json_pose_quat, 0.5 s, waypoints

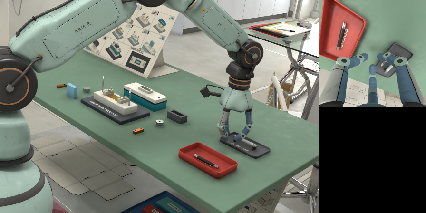R 542 -216 40, 0 0 -100, 100 -1 0, 26, tips 0 -21 147, 18 10 147, -18 10 147. Base. Camera -503 -867 629, 68 61 -40, 70 -71 10
{"arm": {"position": [0.542, -0.216, 0.040], "rotation": [0.001, 0.710, 0.705, -0.001], "gripper": 0.026, "thumb": [0.000, -0.021, 0.147], "index": [0.018, 0.010, 0.147], "middle": [-0.018, 0.010, 0.147]}, "base": [0.000, 0.000, 0.000]}

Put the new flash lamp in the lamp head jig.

{"arm": {"position": [0.628, -0.213, 0.040], "rotation": [0.004, 0.709, 0.705, 0.001], "middle": [-0.018, 0.011, 0.147]}}
